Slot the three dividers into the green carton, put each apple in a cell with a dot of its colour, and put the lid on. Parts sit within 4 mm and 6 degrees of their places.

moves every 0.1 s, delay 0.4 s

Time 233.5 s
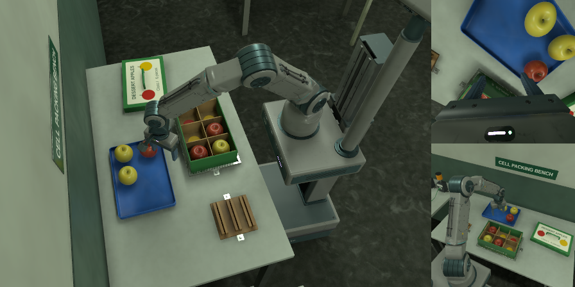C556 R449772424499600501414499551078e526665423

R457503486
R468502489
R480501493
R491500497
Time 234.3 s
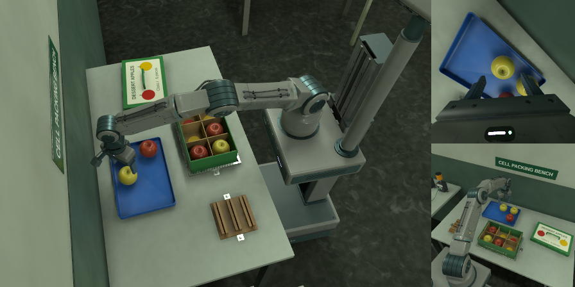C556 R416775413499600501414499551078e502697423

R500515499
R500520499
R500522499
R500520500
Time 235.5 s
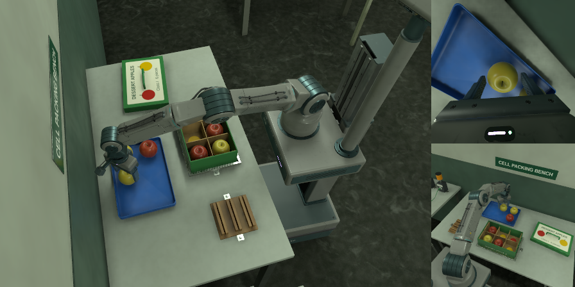C556 R415789413499600501414498551078e499703421

hold
hold
R500500500500500500492
hold
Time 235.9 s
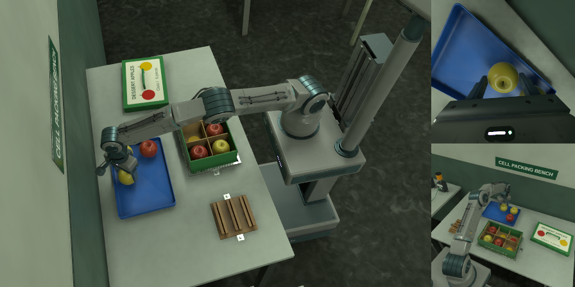C556 R415789413499600501414498551069e499703421

hold
R500494500
R500486500
R500473500
R501463500
R503460502
R507462506
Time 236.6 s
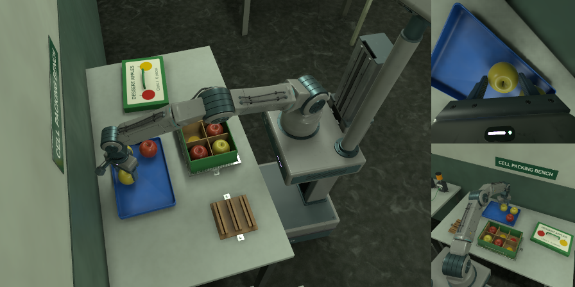C556 R415788413499600501414498551069e500702422

R514470511500501499500
R522478516
R530487522
R536493526
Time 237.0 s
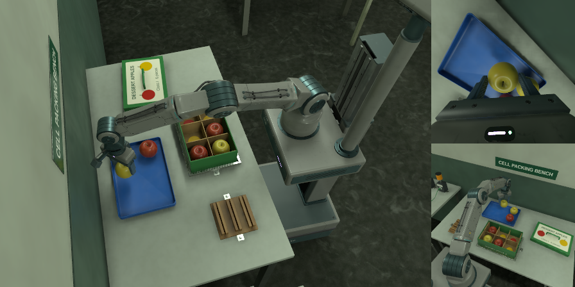C556 R416775413498600501414498551069e502696422

R539498529
R540499530
R541499530
R541499529
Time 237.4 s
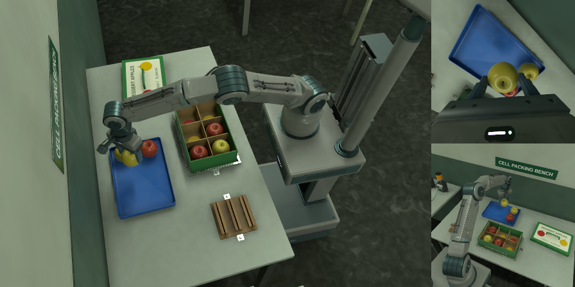C556 R425765420499600501414499551069e510681424

R541500529
R540500530
R540500530500501500500
R540499530
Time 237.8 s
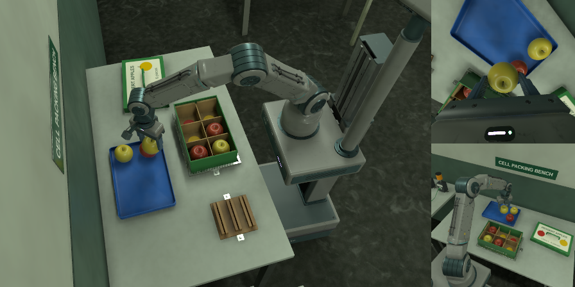C556 R443764432499600501414499551069e522666428

R538499529
R534499526
R525500518
R516500511
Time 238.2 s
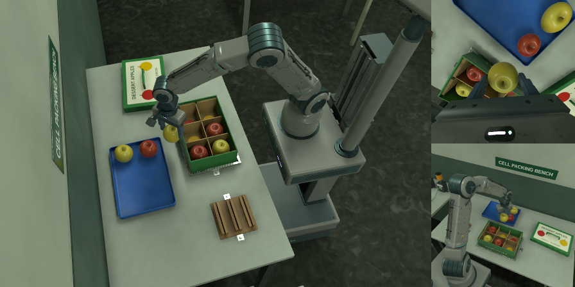C556 R461765445499600500414499552069e533656435

R507500505
R502499502
hold
hold
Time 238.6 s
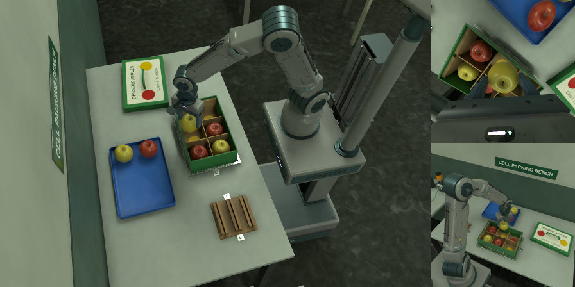C556 R476765455499600500415499552069e542649441

R500504500
R500509500
R500516500
R500521500501500500500
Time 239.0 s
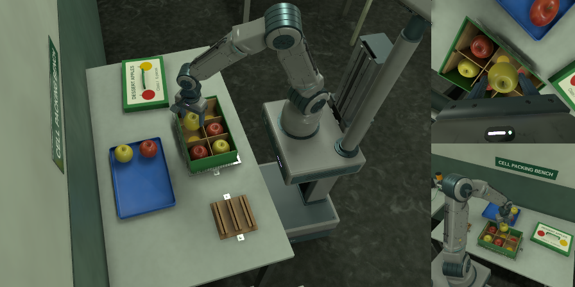C556 R478765456499600500415499552069e543649442

R500526501
R499527500500500500500
R500527500
R501526500
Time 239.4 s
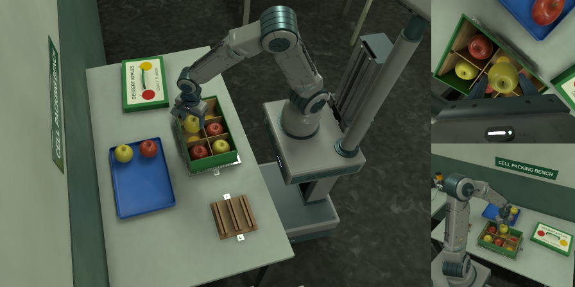C556 R478771456499600501415499552069e539651440

R501522500
R500517500
R500511500
R500506500
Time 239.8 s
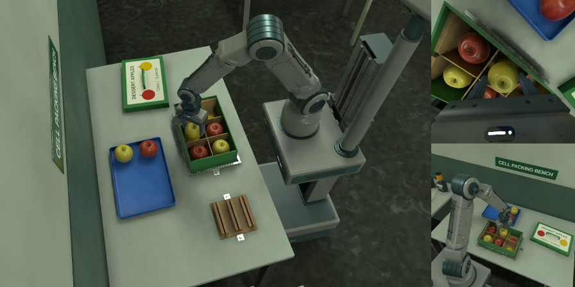C556 R478784456499600501415499552069e531656439

hold
R500500500500500500510
R500500500500500500503
hold
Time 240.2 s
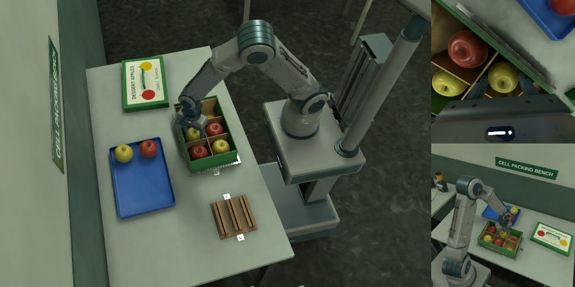C556 R478789456499600501415499552069e526659439

hold
hold
hold
hold
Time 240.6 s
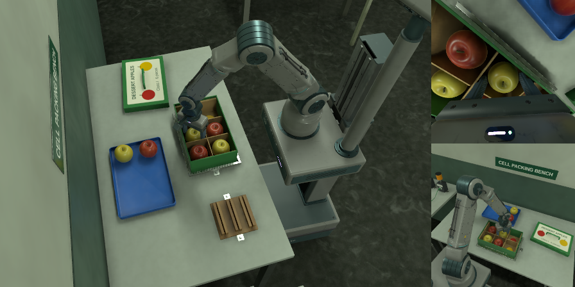C556 R478789456499600501415499552072e526659439

hold
R500494500
R500486500
R500475500
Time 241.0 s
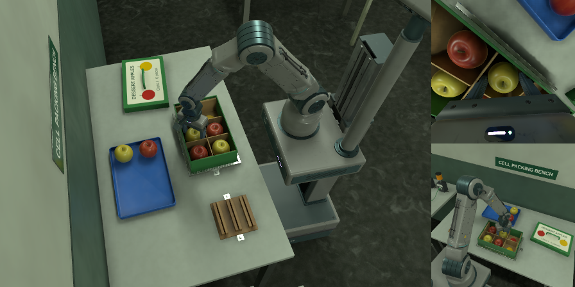C556 R478789456499600501415499552072e526659439

R499467500
R494465499
R488469497
R476480493
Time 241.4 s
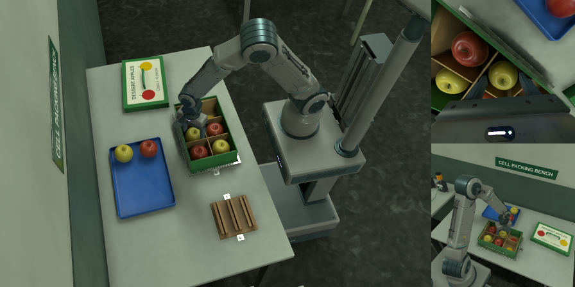C556 R478785456499600501415499552072e528658439

R466490490500500499506
R457499487
R452504486
R451506486500499501500
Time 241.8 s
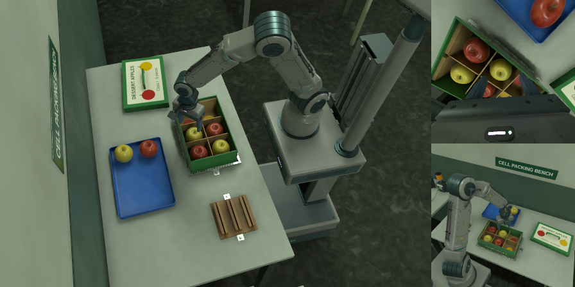C556 R474771455499600501415499552072e537653439

R450506485
R450505485
R450506485
R450506486
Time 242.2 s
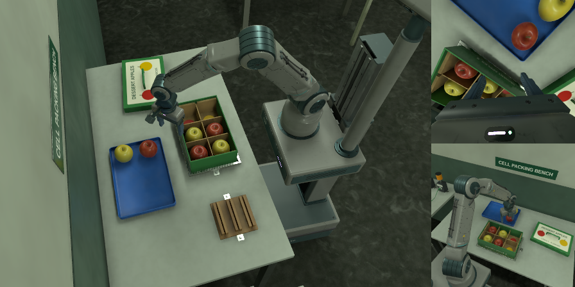C556 R452771450500600501414499552078e523663434

R450506486
R452505486
R455505487
R467503490500499501500
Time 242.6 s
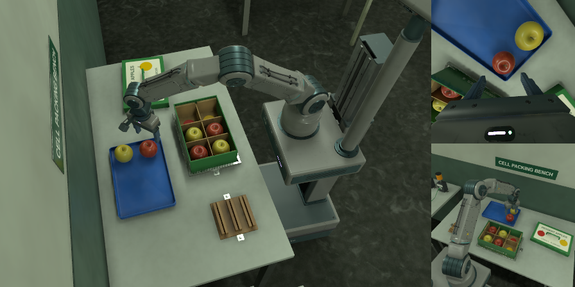C556 R433773444500600501414499551078e513674432

R479502494
R490500497
hold
hold
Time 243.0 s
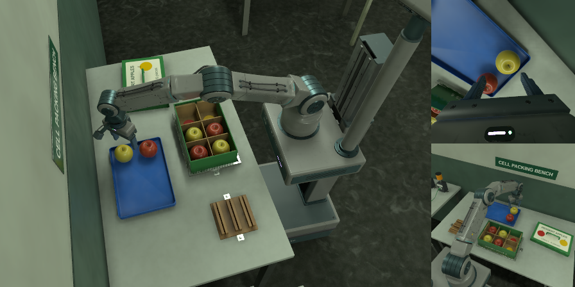C556 R413775439500600502414499551078e499693434

hold
R500507500
R500514499
R500520499
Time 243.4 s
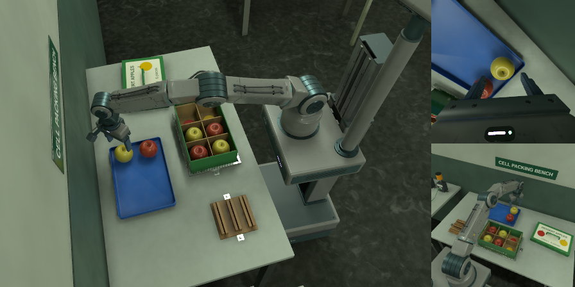C556 R409776438499600502414499551078e496700435

R500521499
R500520500
R501517500
R500512500
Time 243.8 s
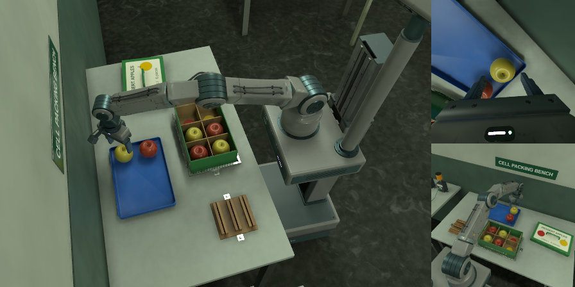C556 R409780438499600502414498551078e495701435

R500507500
hold
hold
R500500500500500500492
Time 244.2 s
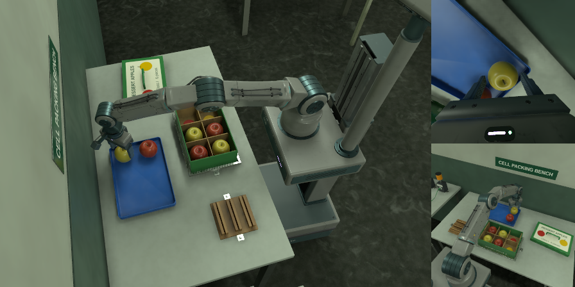C556 R409788437499600502414499551078e494705434

hold
R500500500500500500492
hold
R500500500500500500492
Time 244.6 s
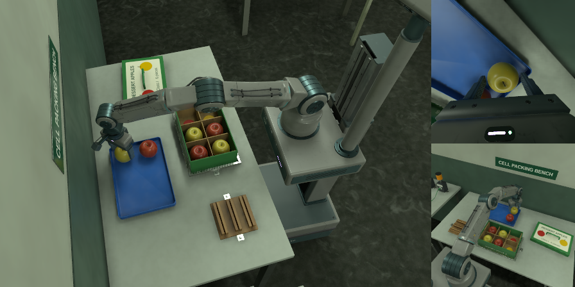C556 R409789438499600502414498551076e494706434

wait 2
R500493500
R500485500
R500470500
R501459501
R505457503
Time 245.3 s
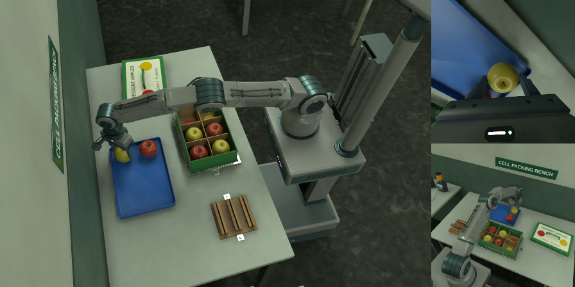C556 R409789437499600502414499551070e494706434

R511463506
R520472512
R530480517
R539489522
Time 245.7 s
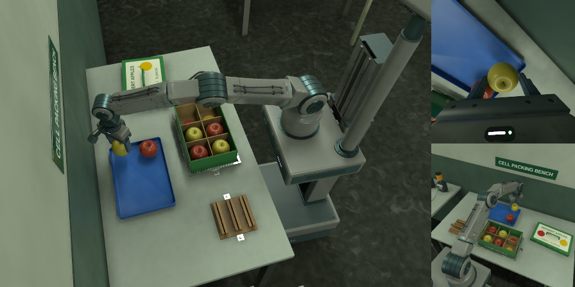C556 R410773438499600502414498551070e497698435

R544496525
R546499527
R547500527
R547500526500499499500
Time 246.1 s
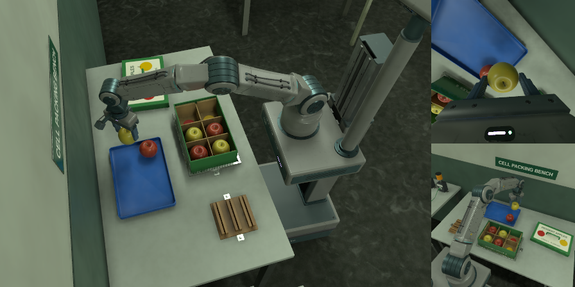C556 R420765443499600501414498551070e503685435

R547500526
R547499527
R547499527
R547499527
